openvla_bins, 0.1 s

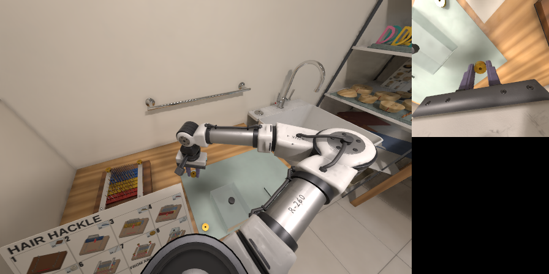R -53 158 590, 1 75 66, -99 -9 11, 26. Base. Camera 1416, 0 -75 -66

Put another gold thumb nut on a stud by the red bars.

106 131 125 128 111 114 1 128 128 128
